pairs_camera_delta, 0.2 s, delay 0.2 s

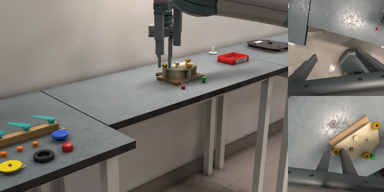R 85 -131 1639, 1 94 33, 100 0 -5, 30. L 77 -155 1234, 1 94 33, 44 -30 85, 128. Camera 491, -1 -94 -33

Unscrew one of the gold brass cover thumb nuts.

R: position x=+0 y=+0 z=+0 rotation rx=+0.0 ry=-1.3 rz=-0.6 grip=-30 | L: position x=+0 y=+0 z=+0 rotation rx=+0.0 ry=+0.0 rz=+0.1
